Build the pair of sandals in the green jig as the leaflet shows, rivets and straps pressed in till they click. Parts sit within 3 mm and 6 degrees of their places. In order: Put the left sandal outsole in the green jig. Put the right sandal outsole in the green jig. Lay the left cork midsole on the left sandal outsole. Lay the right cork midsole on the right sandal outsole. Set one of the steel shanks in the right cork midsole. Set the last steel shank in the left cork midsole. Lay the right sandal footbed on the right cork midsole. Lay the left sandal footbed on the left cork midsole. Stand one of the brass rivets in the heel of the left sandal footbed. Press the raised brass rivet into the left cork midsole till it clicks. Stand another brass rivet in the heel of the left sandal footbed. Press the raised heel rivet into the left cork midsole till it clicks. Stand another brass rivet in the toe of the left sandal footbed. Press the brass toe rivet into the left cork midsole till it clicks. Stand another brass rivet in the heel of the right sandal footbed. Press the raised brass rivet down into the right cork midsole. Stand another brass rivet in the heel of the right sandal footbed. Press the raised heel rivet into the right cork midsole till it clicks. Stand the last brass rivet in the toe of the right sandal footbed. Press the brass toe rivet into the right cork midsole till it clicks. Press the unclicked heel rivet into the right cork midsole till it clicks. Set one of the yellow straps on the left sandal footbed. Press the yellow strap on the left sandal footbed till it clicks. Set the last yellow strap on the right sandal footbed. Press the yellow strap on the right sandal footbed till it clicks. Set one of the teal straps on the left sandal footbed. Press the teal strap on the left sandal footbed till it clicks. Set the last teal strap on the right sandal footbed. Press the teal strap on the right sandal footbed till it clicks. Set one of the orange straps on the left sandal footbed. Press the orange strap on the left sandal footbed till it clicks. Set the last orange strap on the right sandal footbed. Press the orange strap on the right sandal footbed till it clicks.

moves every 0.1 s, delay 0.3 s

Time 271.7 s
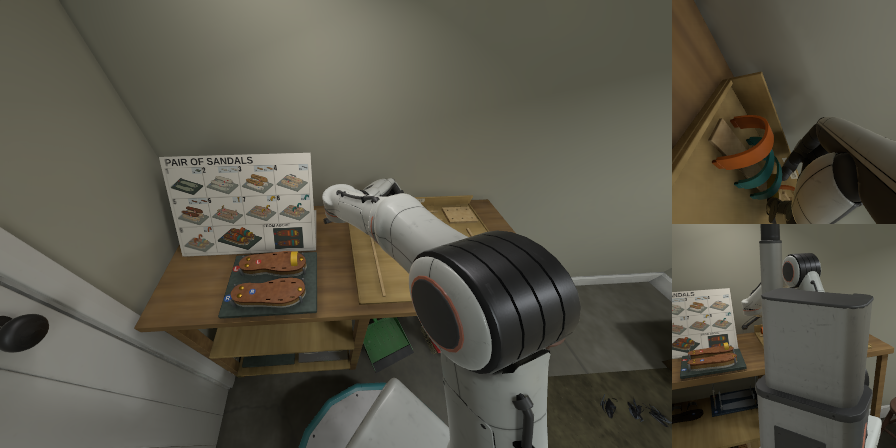C546 R552640396571571503517479596015t521540676i522590677m509562600r486557589l470556580e535550274 E543546

R500497499
R500492499
R500487499t501505499m500500499r500501499
R501483499t500504500i500497500m500501498r500501498l500500499
R501481499i500496499m500501497r500501497l500500498
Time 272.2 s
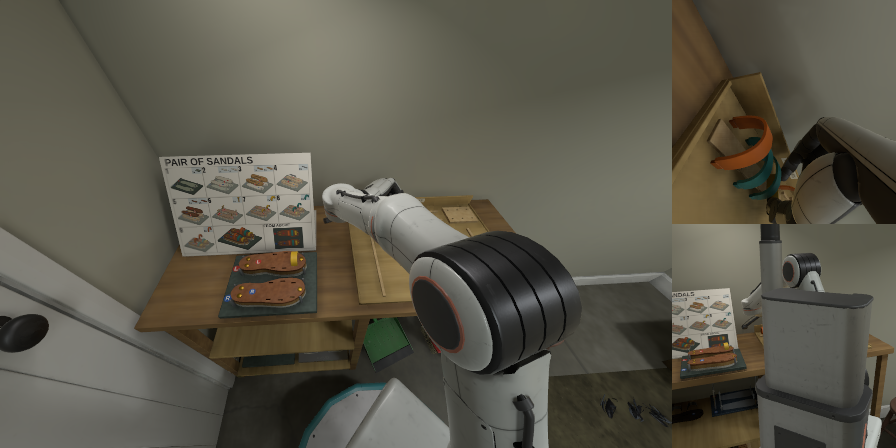C546 R552639396571571503517479596011t521542675i522587677m509562598r486558587l470557578e536549274 E543546

R500481499t500498501i499504501m499500508r500499507l500498506
R500483499t500501500i500499500m499499508r500499507l501498506
R500487499t500497501i499505501m500500503r500500503l500500502
R501493499m500501503r500500503l501500502
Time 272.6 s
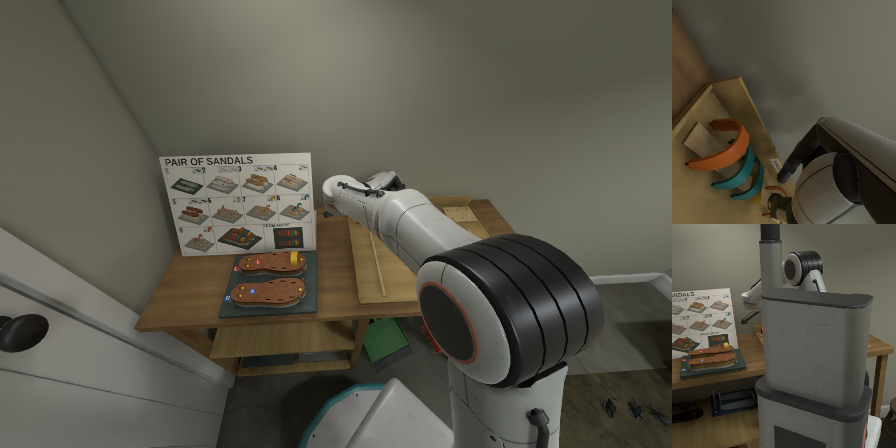C546 R552631396571571503517479596007t522546675i522585676m509562597r486558586l469557578e536548271 E543546

Ri499503501
Rr500500503l500500502
R501499499500500501500t500495500i500505500m500500501r500500501l500500501
R502500498499498507500t500490500i500510500
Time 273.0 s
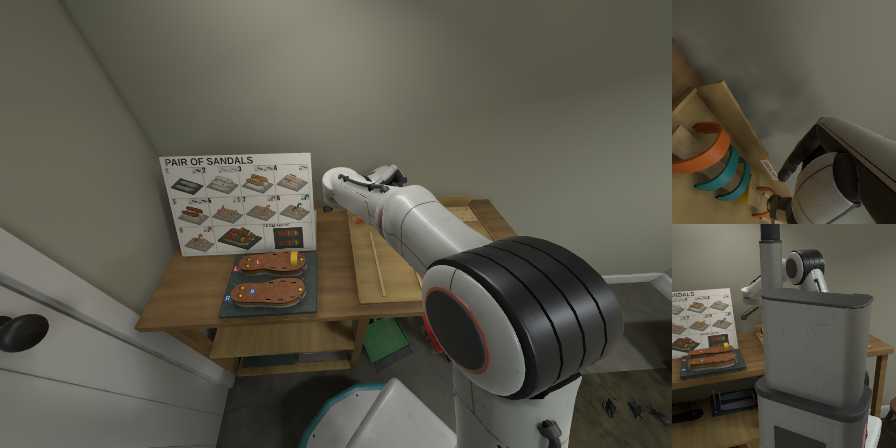C546 R552628396571571503517479596011t521543676i522589677m509562603r486558592l470556583e537547270 E543546

R503501497499496513500t500485500i500515500
R503500496499495515500t500486500i499514500
R503500497499495515500
R503500497499495516500
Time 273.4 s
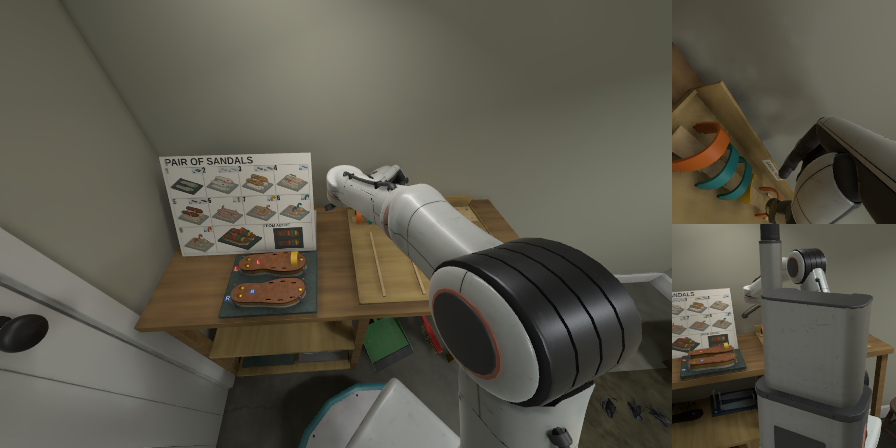C546 R553629396566575503517481597022t521536676i522597678m509562605r486557594l470555584e538546269 E543546

R504500497499496516500
R504500497499496516500
R504501498500496514500
R503500499501497509500
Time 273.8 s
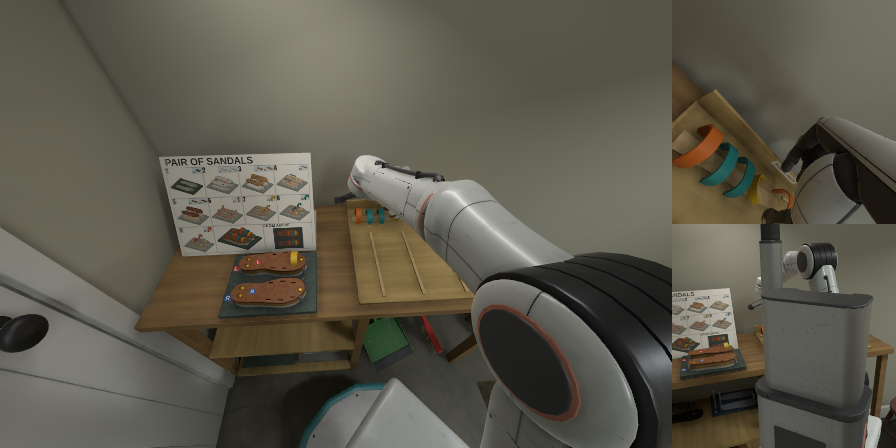C546 R553630395544589505513488598039t521525676i521608678m509562605r486557594l470555585e545541262 E543546

hold
hold
hold
R500499498t500497500i500503500
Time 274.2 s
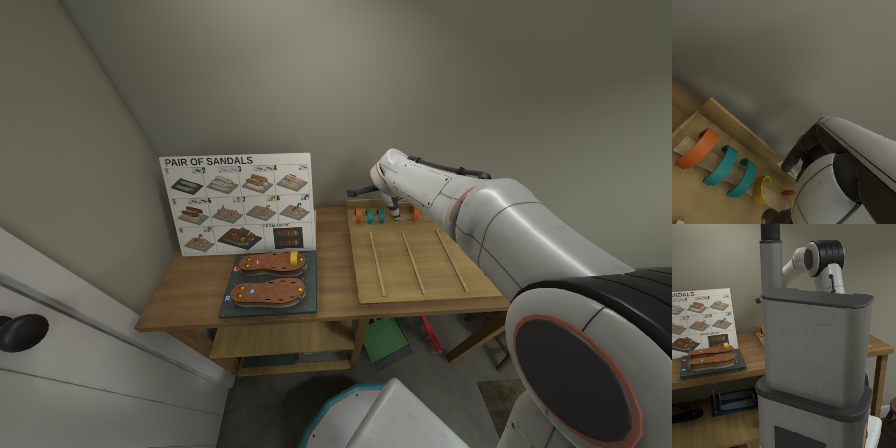C546 R553631395532595507510489599039t521525676i521608678m509562605r486557594l470555585e548540259 E543546

Rt500491500i500509500
Rt500486500i500514500
hold
hold
hold
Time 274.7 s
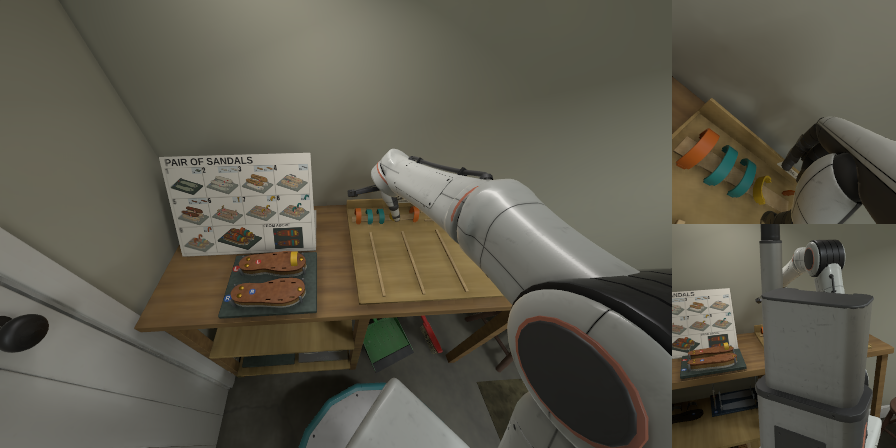C546 R553631394531595507510489599051t521517676i521616678m509562605r486557594l470555585e548540259 E543546

hold
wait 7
R500500498499500500500
R501503496497499499500
R501507493495497498500
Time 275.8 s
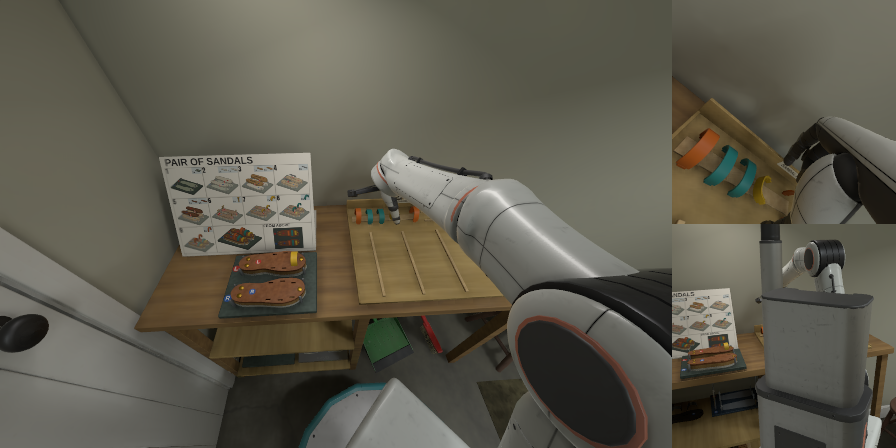C546 R553631394531595507510489599060t521511676i521622678m509562605r486557594l470555585e548540259 E543546

R502510492494497498500
R502511492494497498500
R502513496
R501513499
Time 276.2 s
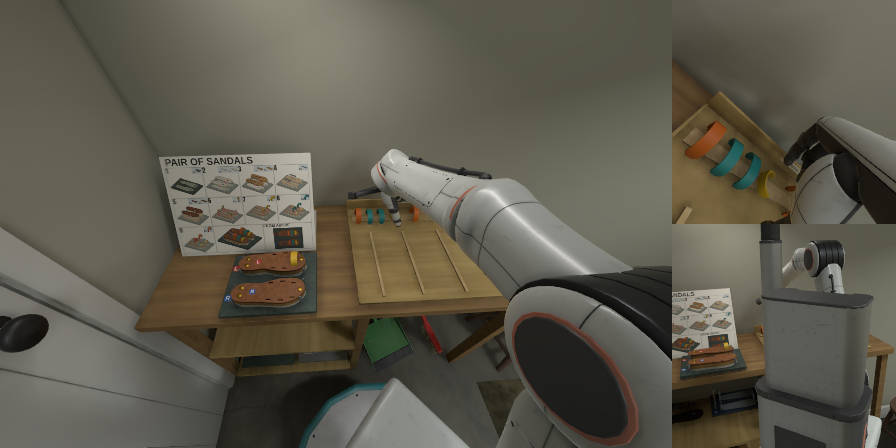C546 R553634392533594503508495600060t521511676i521622678m509562605r486557594l470555585e548540259 E543546

R500512500
R500509499
R500504497
R501500495
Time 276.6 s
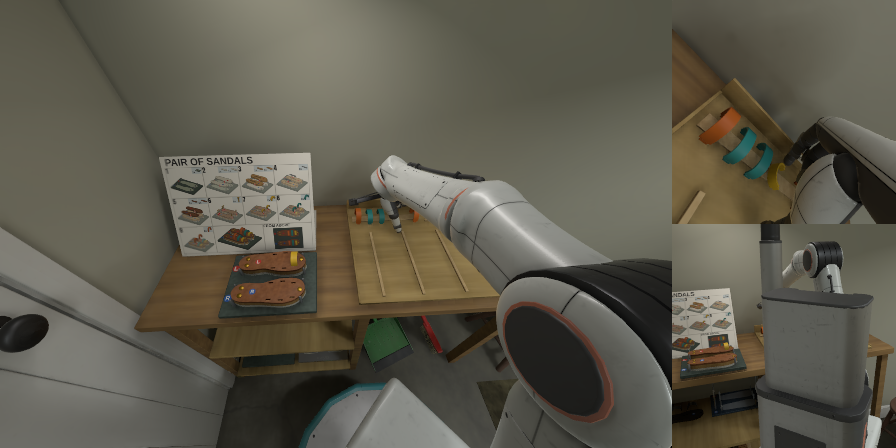C546 R554640391535594499506499600060t521511676i521622678m509562605r486557594l470555585e548541262 E543546

R500498495
R500499495
R500499495
R501499495
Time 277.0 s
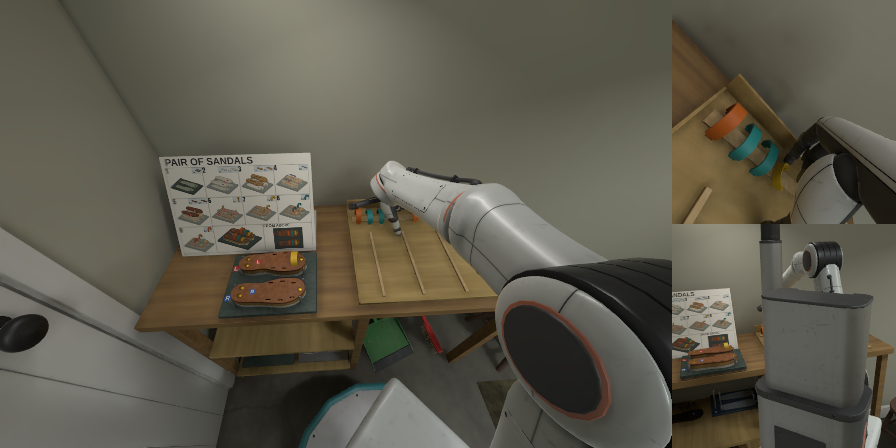C546 R554642390535594499506499600060t521511676i521622678m509562605r486557594l470555585e547541262 E543546

R501499496
hold
Ri501496500
Ri501496501
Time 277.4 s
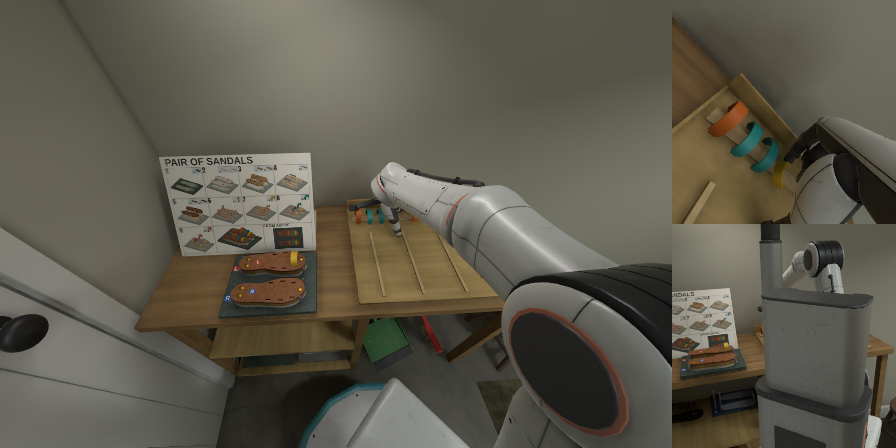C546 R554642388535594500505498600062t521511676i521625678m509562605r486557594l470555585e548541260 E543546

Rt500506500i501498500
R500500500500501500500t500511500
R500500502t500513500i500499500
R500499503500501500500t500511500
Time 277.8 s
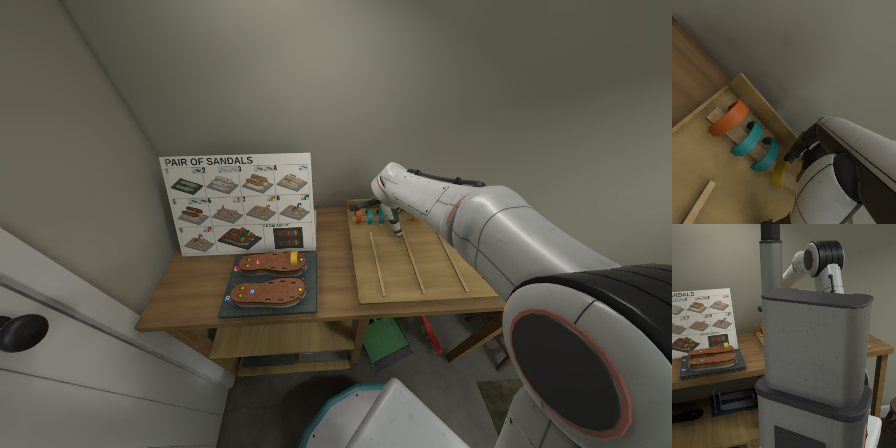C546 R554641388535594500505498600062t521510676i521625678m509562605r486557594l470555585e548541260 E543546

R500499503501502500500t500510500
R500499503t500508500
R500499503501501500500t500508500
R500499503501502500500t500508500
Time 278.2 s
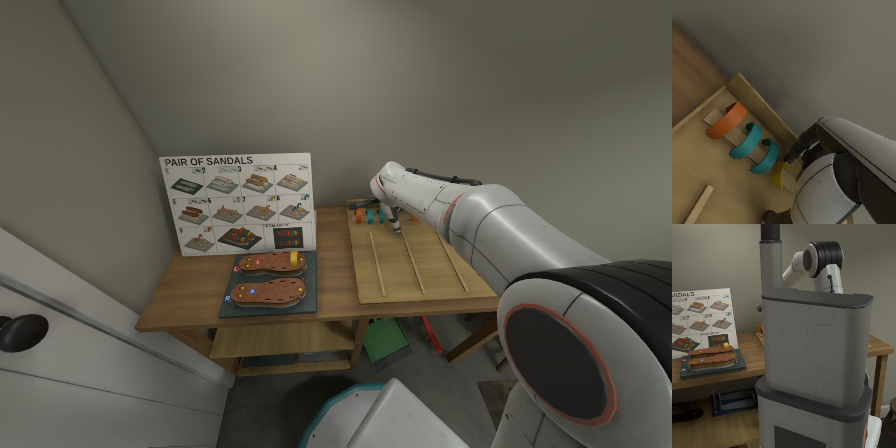C546 R554642389534594499507498600048t521524676i522624678m509562605r486557594l470555585e547541261 E543546

R500499503t500508500
R500499503501501500500t501508500
R500499503501502500500t501508500
R500499503t500504500i500499500
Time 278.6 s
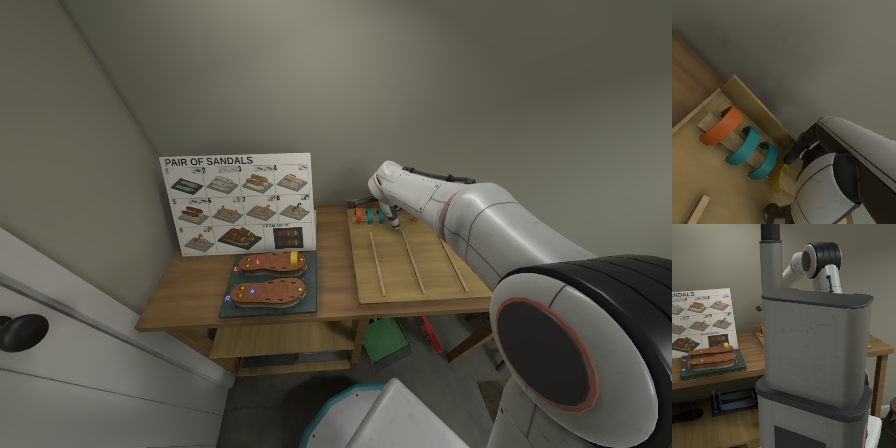C546 R554642391534594499510497599039t521533677i522624678m509562605r486557594l470555585e547542263 E543546

R500499503501501500500t500500499i500493500m500500499r500500499l500500499
R500499503501501500500t501506498i501486500m500500496r500500496l501501497
R500499504501502500500t502513496i501481499m500499495l501501496
R500499503t501515497i501483499m500500495r500500496l501501496
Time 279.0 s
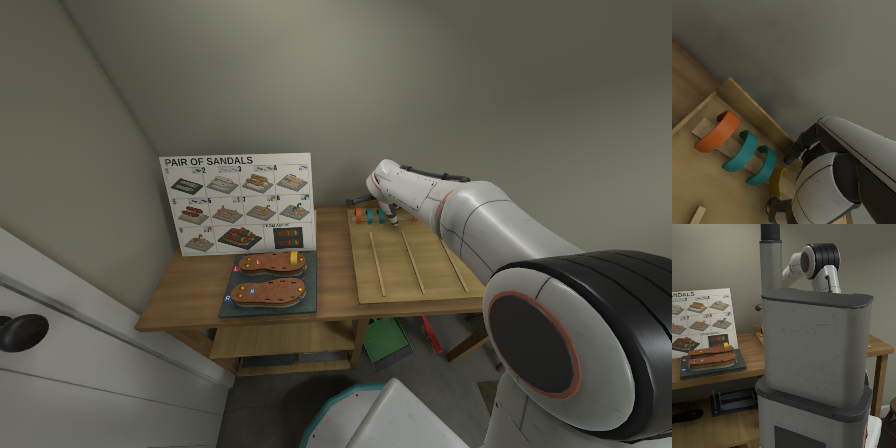C546 R554642393534594499512497599031t521540677i522623678m509562605r486557594l470555585e547543264 E543546

R500499502501501500500t501513497i501487498m500500495r500500496l501501496
Rt500512498i500488499m500500496r500500496
Rt501513497i500487498m500500496r499500496l500501497
Rt502514497m500500496r499501496l500500497
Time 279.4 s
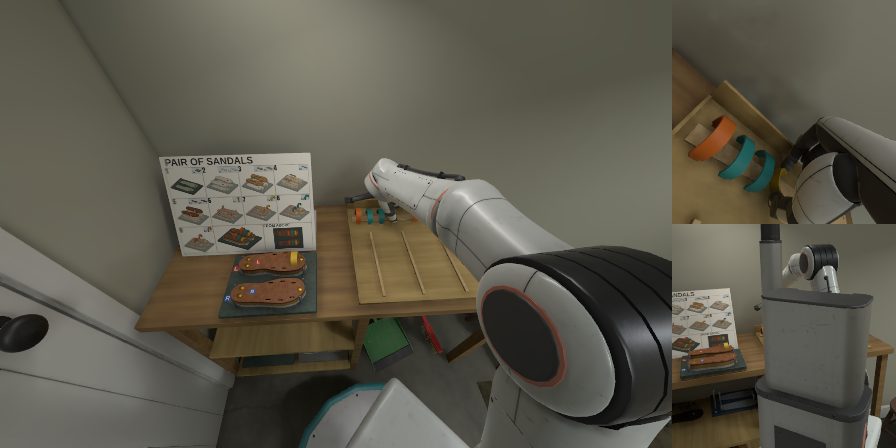C546 R553642395534594499514496599016t522548674i522608678m509562600r486557590l470557580e546543266 E543546

R501499500t502515496i501486498m500500496r500501496l500501497
R501497499m500500496r500501496l500501497
R501494499m500501496r500501496l500501497
R501491498
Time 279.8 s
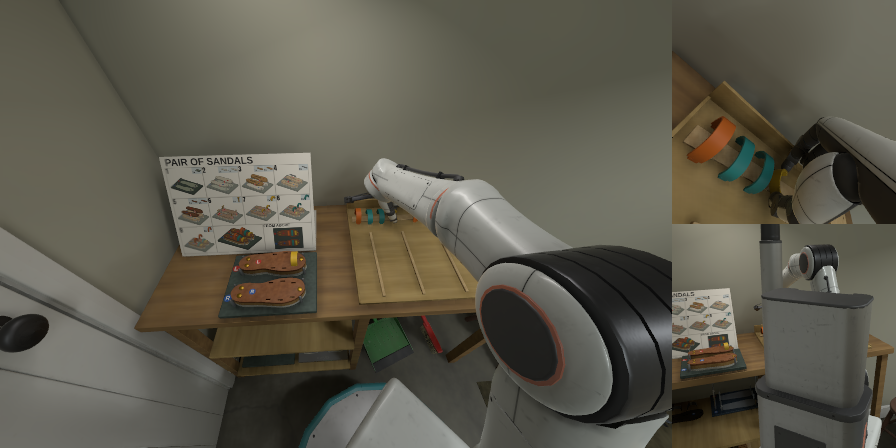C546 R553642395534594500514495599015t521548675i521607678m509562594r486558585l470557576e546543266 E543546

R500489498m500502498r499502498l500501498
R500486498
R500483497
R501480496
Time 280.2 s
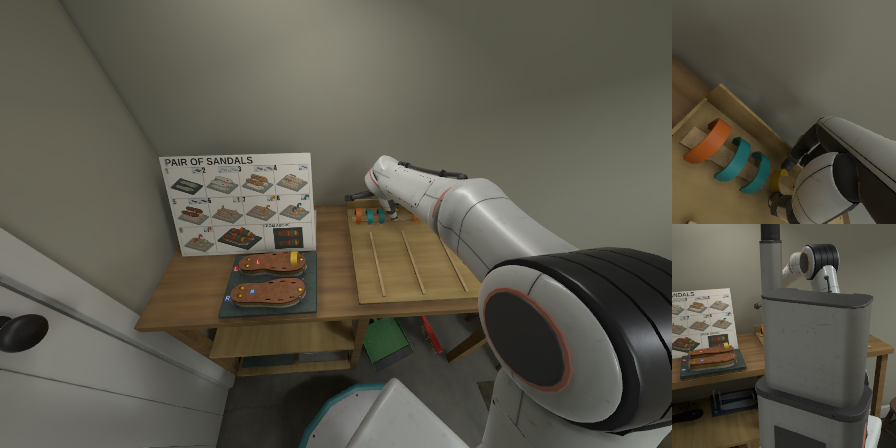C546 R554639395534594500515495599015t522548676i521607678m509563590r486559580l469559573e546543265 E543546

R500482497
R500489498
hold
hold
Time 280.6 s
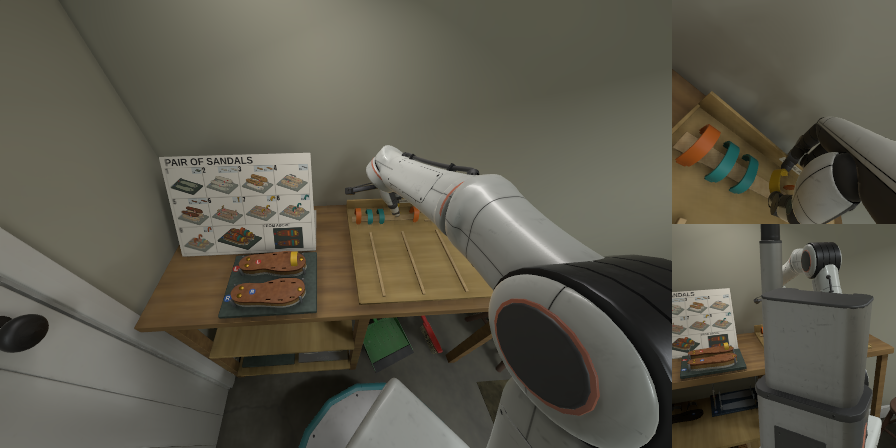C546 R554631394534594500514495599016t522548676i521607678m509564589r485560580l469560572e547541262 E543546

R500499498
R499498492500500504500
R499498485501499509500
R499498481501497513500
R499498480501497516500
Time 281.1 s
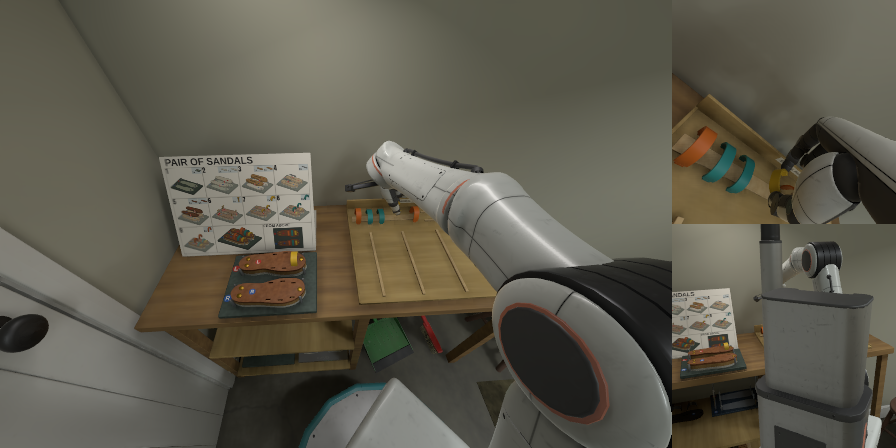C546 R553631393534594500514495599016t522548676i521607678m509564589r485560580l469560572e547541262 E543546

R500499482502497517500
R500499483502497517500
R500499485501497516500
R501500486501497516500
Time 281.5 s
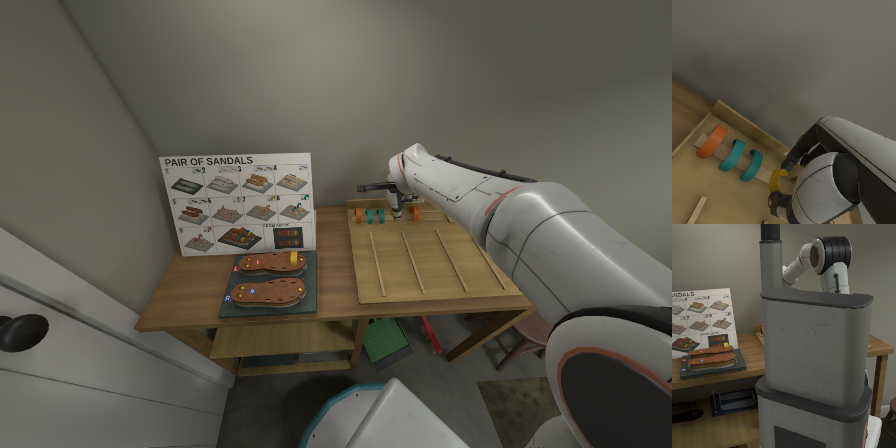C546 R552631386514599502512496599016t522548676i521607678m509564589r485560580l469560572e550538253 E543546

R501502486501497516500
R501502486501498517500
R501503486501498517500
R501504486502497517500
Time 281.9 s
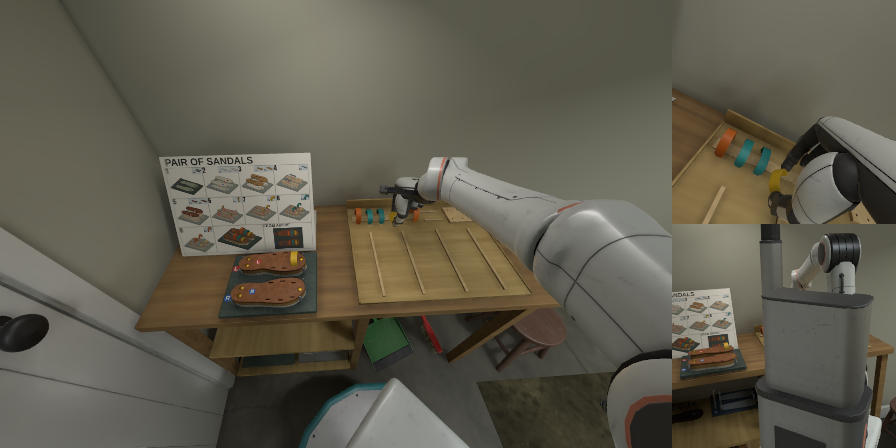C546 R550631380491599504508497600016t522548676i521607678m509564589r485560580l469560572e553536246 E543546

R500504486502497517500t500515495i502486498r500502499
R500505486502497517500
R500507487501497517500
R500508485501497517500
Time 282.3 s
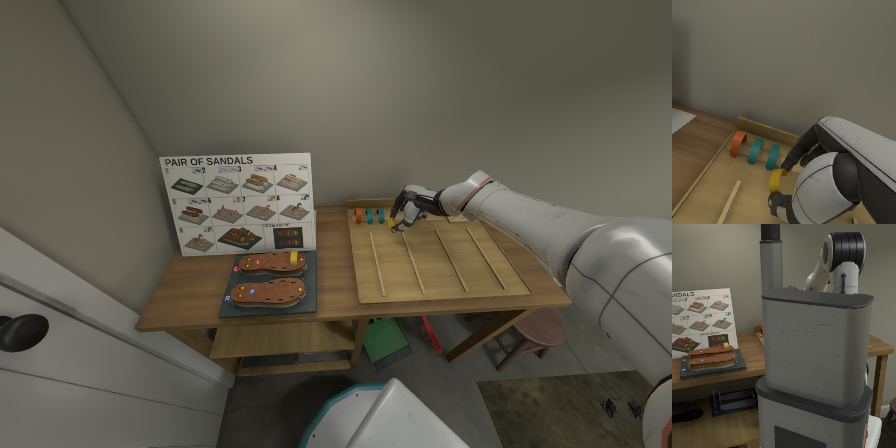C546 R549633373463593506505496600016t522548676i521607678m509564589r485560580l469560572e556536243 E543546

R500509484501497517500
R499510483501497516500
R499510485501497513500
R499508487501498510500
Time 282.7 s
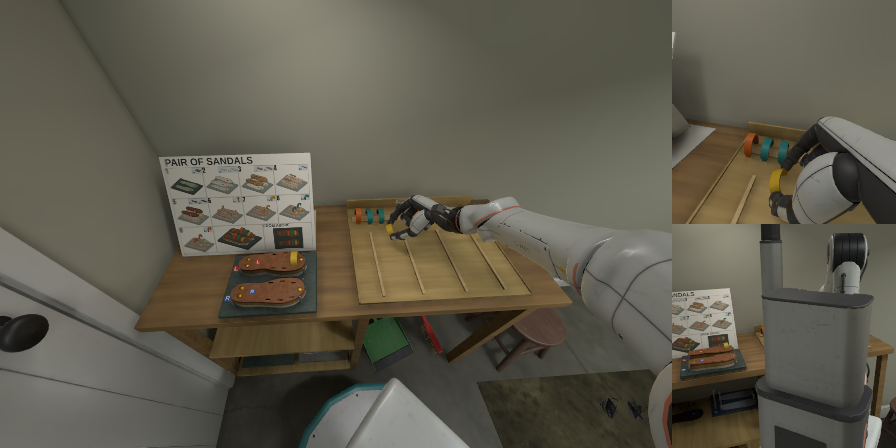C546 R547635368444583506502495600016t521549675i522607678m509564589r486561579l469560572e558536245 E543546

R499504492500499506500
hold
hold
hold
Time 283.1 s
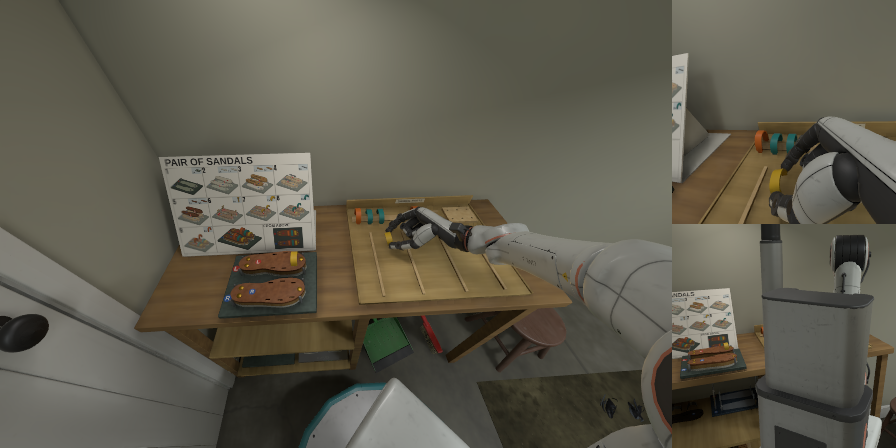C546 R546638362430571505500493600016t521549675i522607678m509564589r486561579l469560572e562537249 E543546

R501502498499500502500
R501506498498500503500
R501507499497500503500
R501506499498500503500t502515496
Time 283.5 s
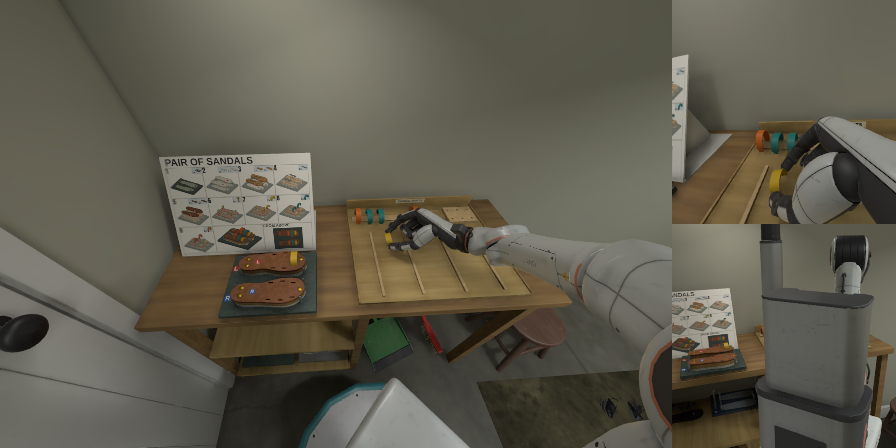C546 R546638362429570504500494600016t521549675i522607678m509564589r486561579l469560572e563538250 E543546

R501506499
R501505499
R500503499
hold
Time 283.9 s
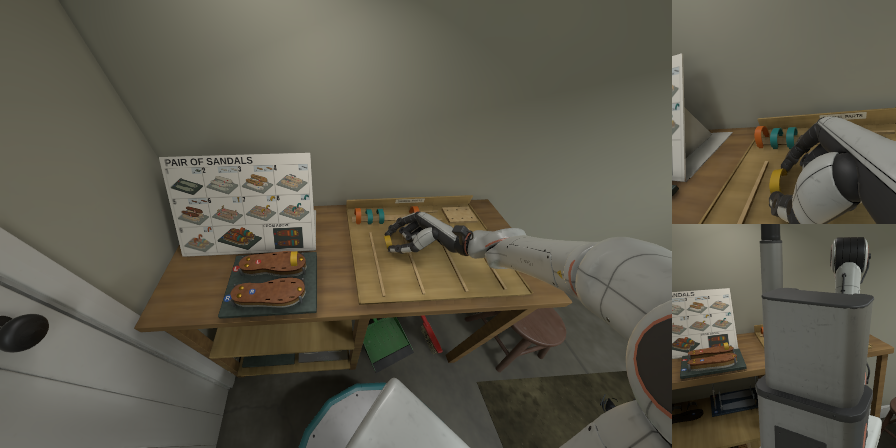C546 R546641362426567502500497600016t521549675i522607678m509564589r486561579l469560572e564539253 E543546

hold
Rt500507498i500493499
Rt499500500i500499500
Rt500499500i500501500
Rt500498500i501501500
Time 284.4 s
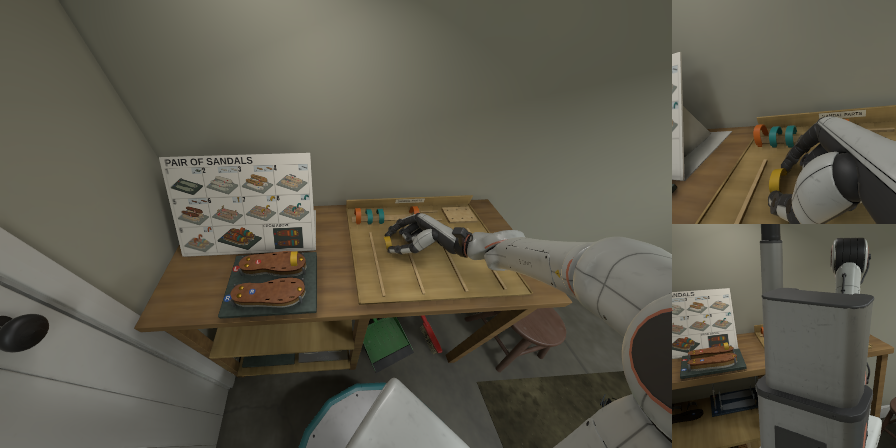C546 R546642362426567502500497600016t522549676i522608678m509564589r486561579l469560572e564539254 E543546

Rt500498500i500502500
Rt499497500i500502500
Rt499483501i500509500m500498506r500498505l501498505
Rt499471500i500509500m500497510l500498504
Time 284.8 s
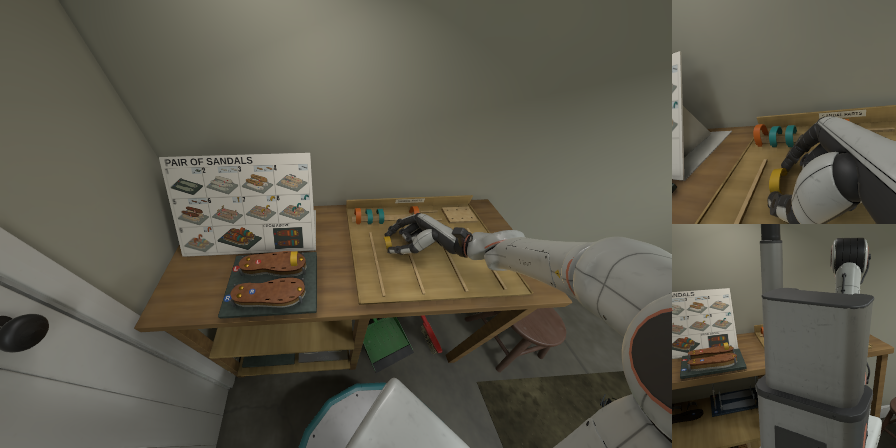C546 R546643362426567502500497600018t523548676i522610678m509564589r486561579l469560572e564539254 E543546

Rt498468500i499506500m500497511r500497510l501497508
Rt497474499i499500500m500500509r500499506l500499504
Rt497483499i500497500m500501506r500500505
Ri500496500m500501504r500500503l501500502
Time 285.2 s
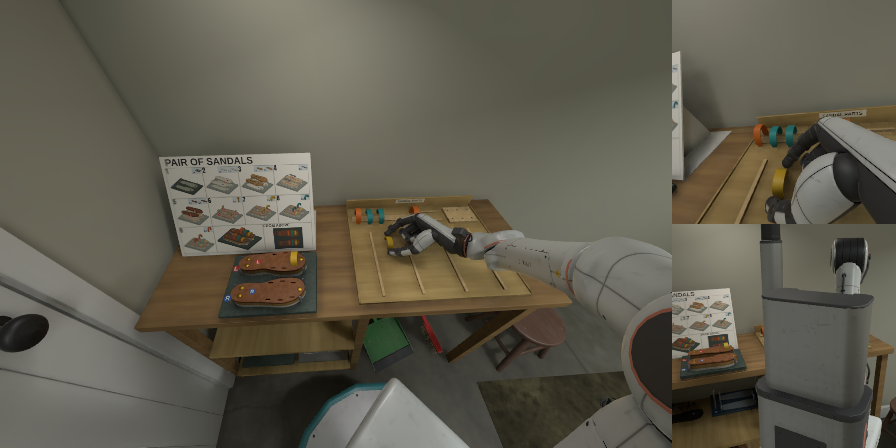C546 R546643362426567502500497600039t523530676i522619678m509561597r486559584l469558576e564539254 E543546

Rt496496500i500495500r500500503l501500502
R500499498t496499501i500495500l501500502
R500498498t496502501i500495500m500500501r500499502l500500502
Rt496504501l500500502
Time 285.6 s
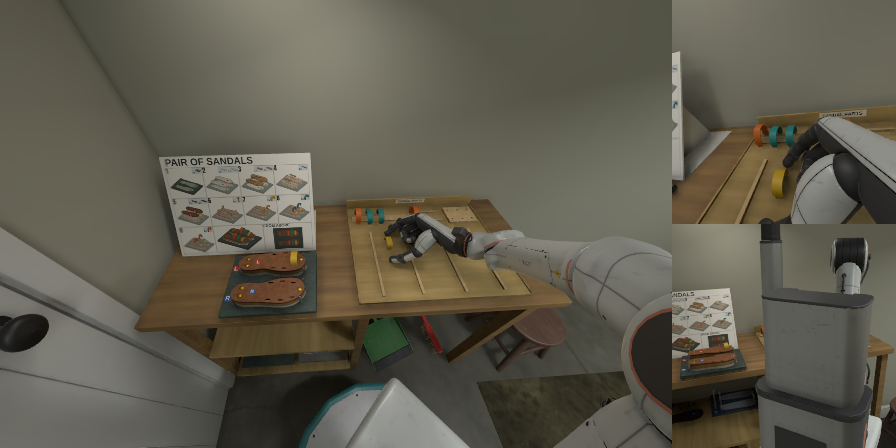C546 R546642362426567502500497600056t523512675i521616678m509562604r486558590l469556580e564539254 E543546

R500496499500500497500t497505500r500499502l500500502
R499493499500500491500t497506500l501499502
R497491500501499486500t499507500
R496490500501499484500t502505500
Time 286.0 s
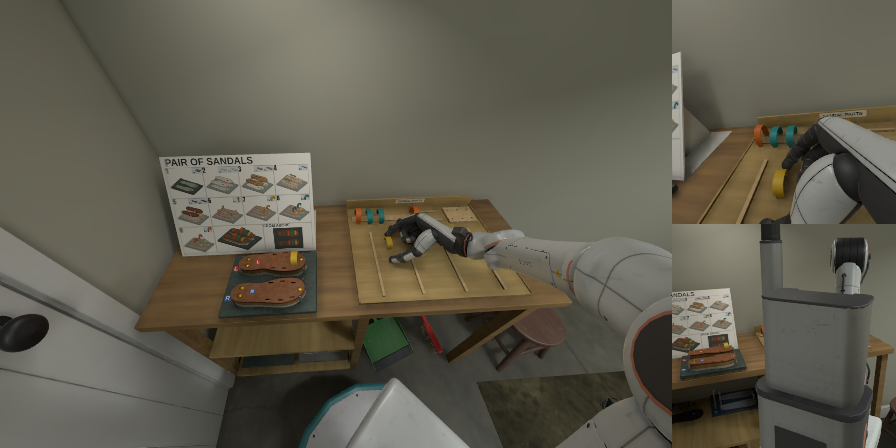C546 R546642362426567502500497600052t522513676i521611678m509562605r486558593l469556582e564539254 E543546

R497491501501499484500
R497492501501499484500t502502500
R496493501501499484500
R496493500501499484500
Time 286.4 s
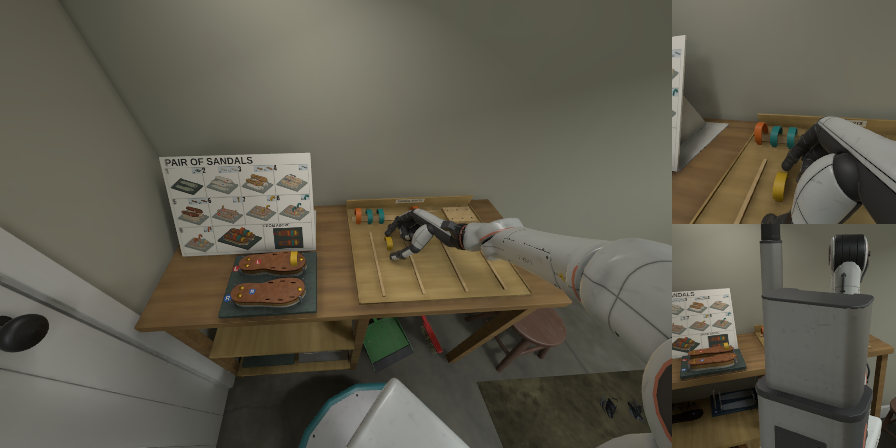C546 R546640362439579502499497600044t519521676i521611678m509562606r486557594l470555584e560537247 E543546

R496493500501499484500
R496494501501500484500
R496494502501500484500
R495494502500499484500
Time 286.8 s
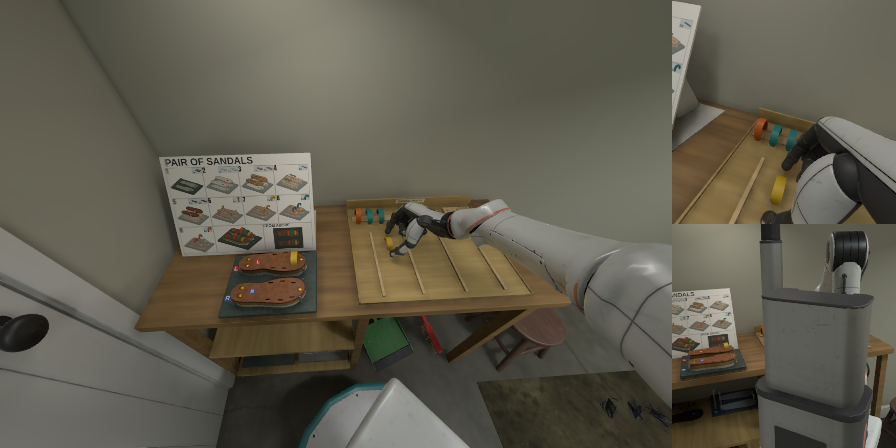C546 R545638363460592502496497600042t521522676i521611678m509562606r486557594l470555584e555535240 E543546

R495494502500499484500
R495494502501499485500
R497495502501499488500
R499496501
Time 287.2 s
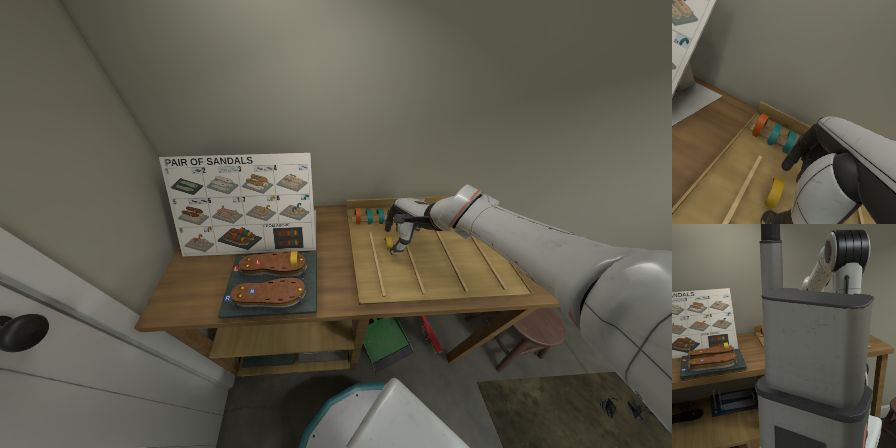C546 R545636364483599502495497600042t521522676i521611678m509562606r486557594l470555584e553534235 E543546

hold
hold
hold
hold
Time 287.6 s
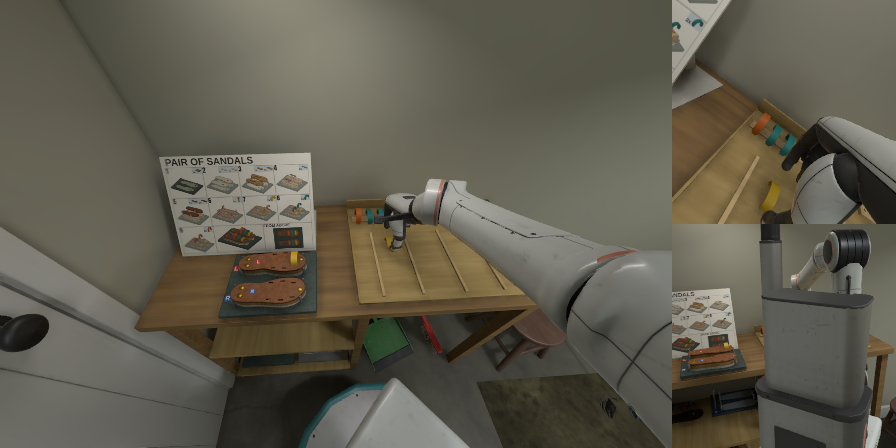C546 R544634365500600503493497600042t521522676i521611678m509562606r486557594l470555584e552534234 E543546

hold
R501500499
hold
R501500499
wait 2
R500503498t500503500i500497500
R500508498t500505500i500495500
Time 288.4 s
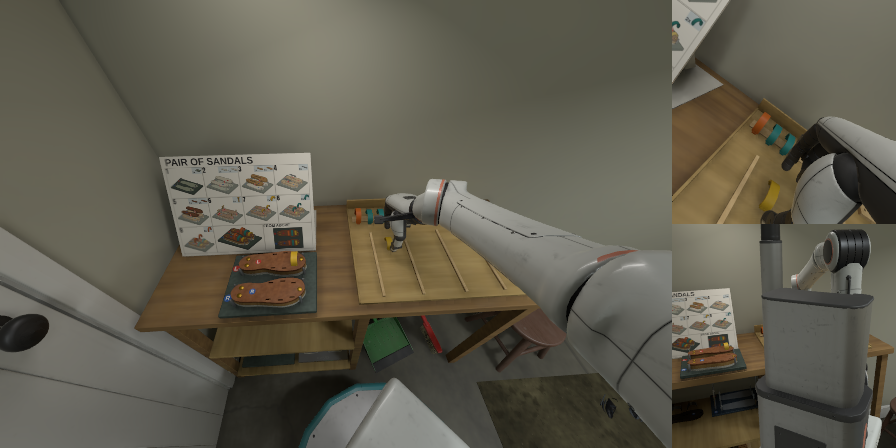C546 R544635365499600503493497600042t521522676i521611678m509562606r486557594l470555584e552534234 E543546

R500511499t500505500i500495500
R500510499501500499500t500505500i500495500
R501509498t500499500i500499500
R501506499t500504500i500495500m500500499r500500499l500500499
Rt500501500i500498500m499500500r500499500l500500501
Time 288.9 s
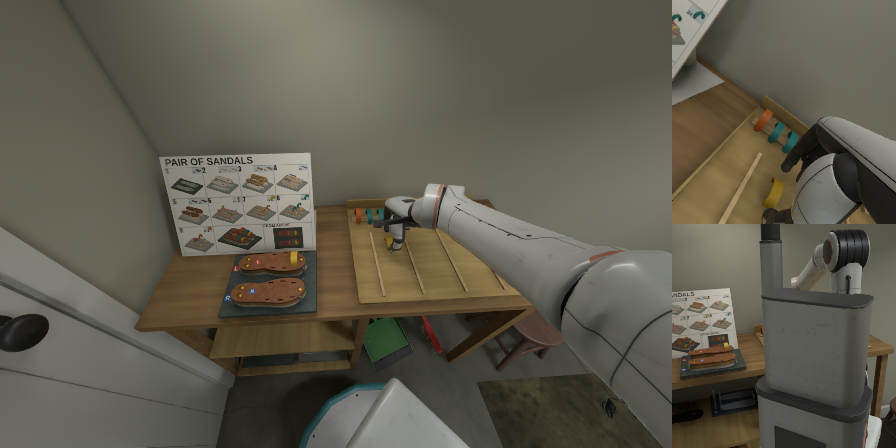C546 R544638365499600503493497600036t521526676i521606678m509562606r486557594l470555584e552534235 E543546

Rt500504500i500496500m500500499r500500499l501500500
R500499499t501511498i501490498m500500496r500501496l500501497
Rt500502500i500498500m500500501r500501500l501500500
Ri500499500m500500502r500500501l500500501
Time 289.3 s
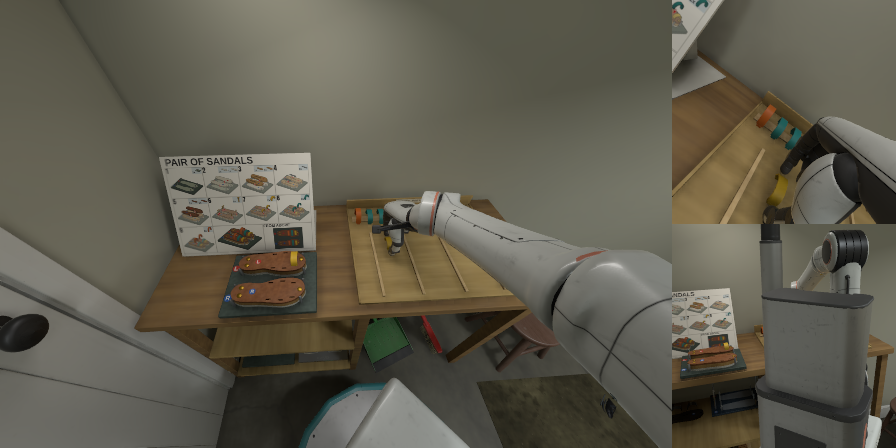C546 R544641365500600504493496600031t521530676i522602678m509562605r486557594l470555584e552534236 E543546

Rt499497501i499503501
Rt500505499i500494499m500500499r500500499l500500499
Rt501513498i501487498m500499495r500500496l501500496
Rt500504500i500496500m500500501r500500501l500500501
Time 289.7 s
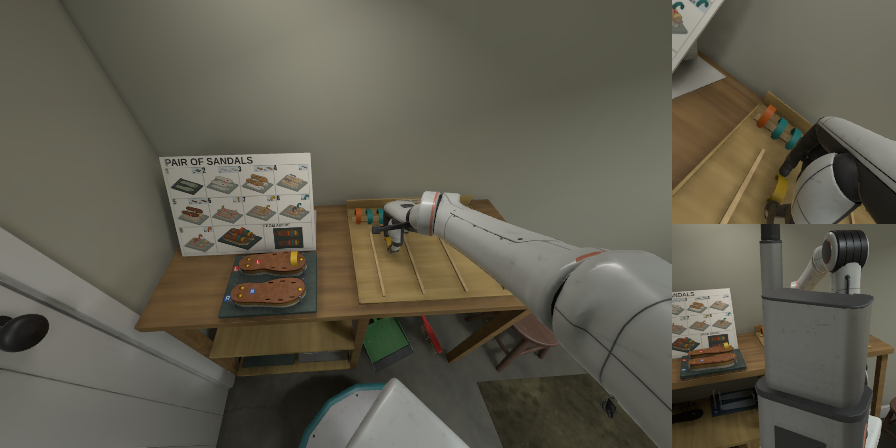C546 R544641365500600504493496600025t522534676i522599678m509561605r486557593l470556584e552534236 E543546

Rt500499500i500501500m500501502r500500502l500500502
Rt500506499i500495499m500501500r499500500l500501500
Rt501513497i501487497m500500495r500500496l501500496
Rt501515497i502485496l501501496
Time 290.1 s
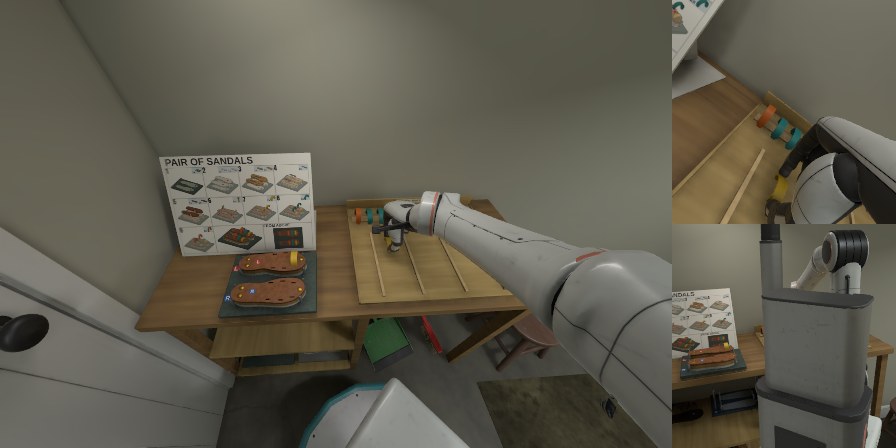C546 R544641365500600504493496600020t522537676i522595678m509561602r486557591l470556582e552534236 E543546

Rt501516497i502484496m500500495r500500496l501501496
R501498499m500500496r500500496l501501496
R501491499m500500496r500500496
R500483499m500500496r500501496l500501497
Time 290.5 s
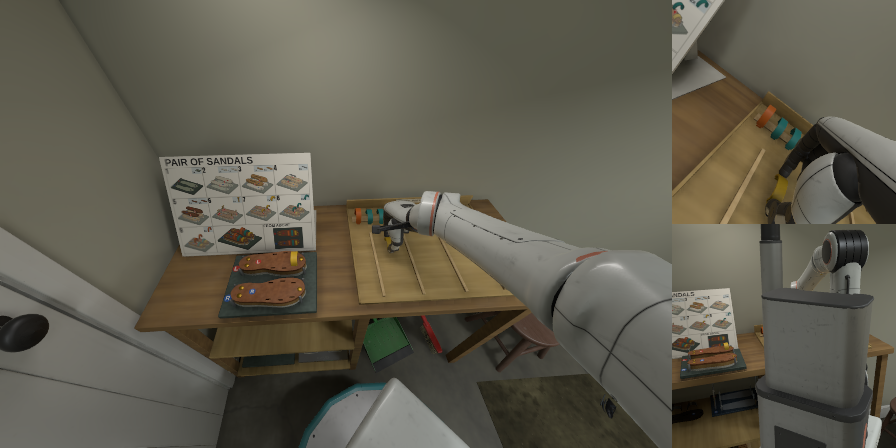C546 R544641365500600504493496600019t522538676i522595677m509561600r486557590l470556581e552534236 E543546

R500473499m500500496r500501496l500501497
R498469498m500500496r500501496l500501497
R488470492m500501496r499501496l500501497
R476475484
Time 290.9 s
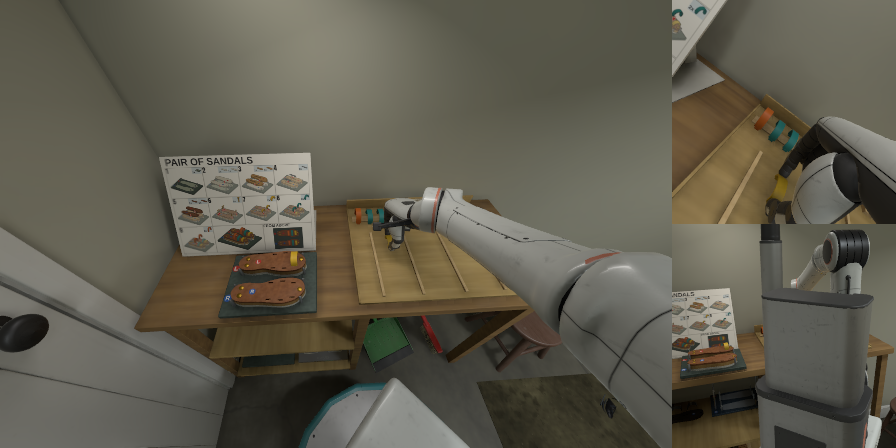C546 R544637365500600504493496600018t522538676i522594677m509561595r486557585l470557577e552534234 E543546

R465484477
R460495474m500502498r500502499l500501499
R457500472499500501500
R455500471
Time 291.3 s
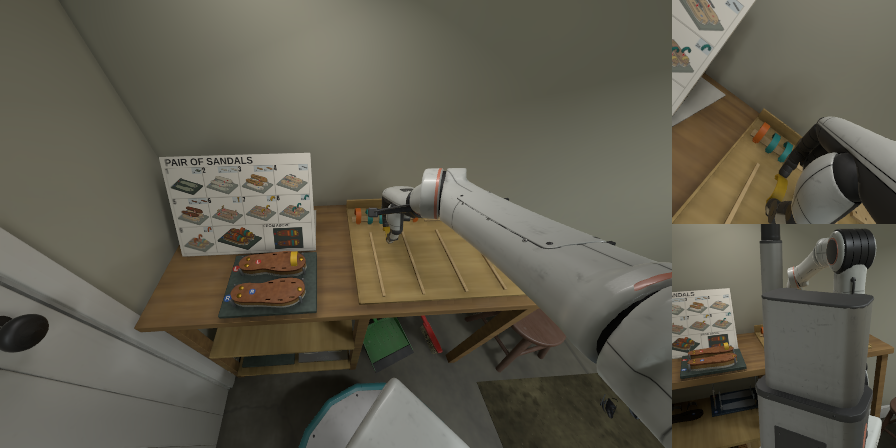C546 R539625361500600504493496600019t521538676i522594677m509562590r486558581l469559573e552534226 E543546

R455500471r499502499
R455500471
R455500471
R456500472
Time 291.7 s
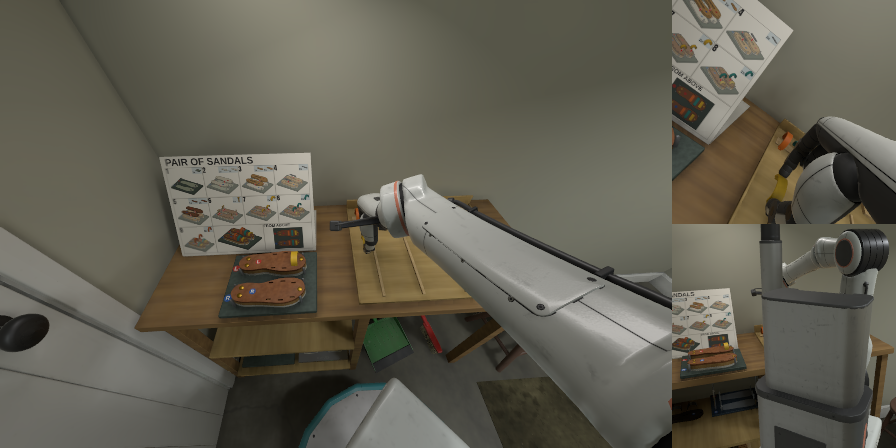C546 R521624350501600504494496600020t521538676i522594677m509564589r486560580l469560572e555534218 E543546

R457500472
R456500471
R457501472
R460502474
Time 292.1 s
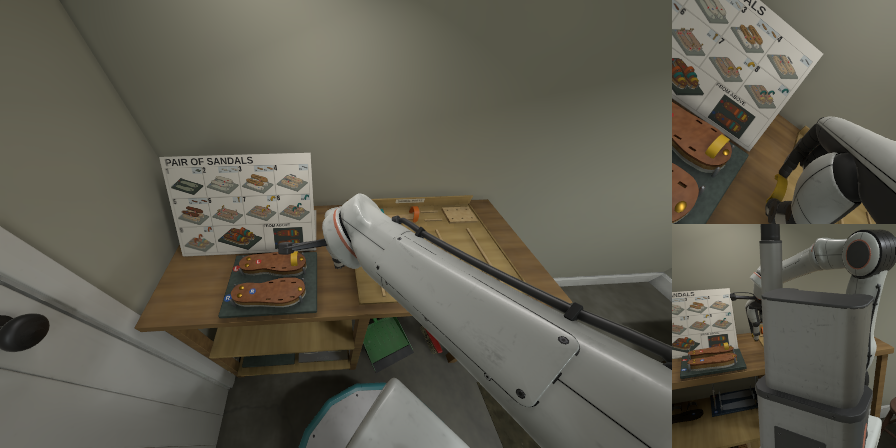C546 R501624337501600505494495600020t521538676i522594677m509564589r485561579l469560572e559535215 E543546

R466506478
R474509483
R484513490
R493514495
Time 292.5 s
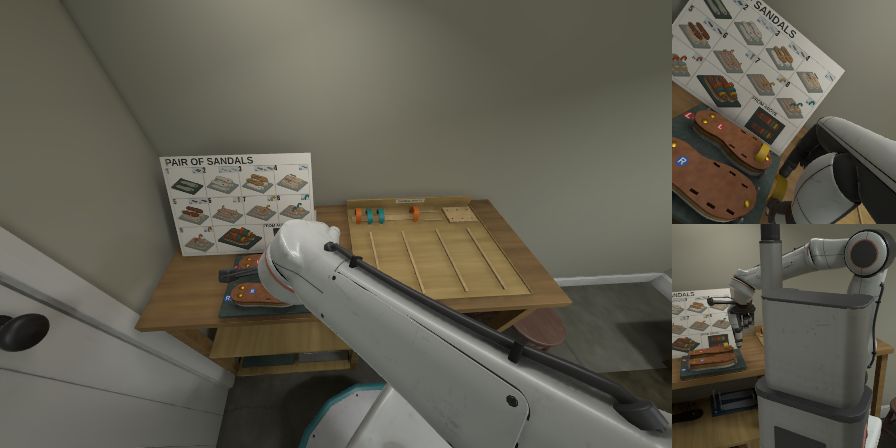C546 R483624325501600505494495600020t521538676i522594677m509564589r485561579l469560572e560534219 E543546

R498510498499500501500
hold
hold
hold
